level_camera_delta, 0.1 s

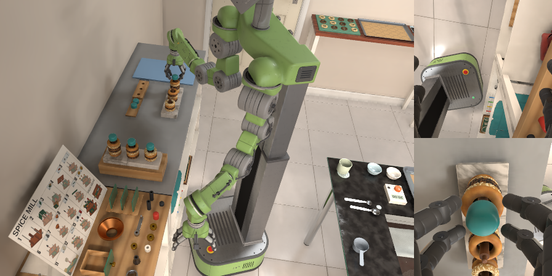R -105 1174 1715, 0 100 0, 99 0 -10, 41, tips 18 -29 147, 18 28 147, -18 28 147, -18 -28 147. L 35 1190 660, 0 100 0, -100 0 -2, 126, tips 18 74 147, 18 -74 147, -18 -74 147, -18 74 147. Base. Camera 1311, 5 70 72, 100 -7 0

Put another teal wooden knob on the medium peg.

R493486495500500500502t500499500i500501500m500501500r500499500 L500500500 B500500500
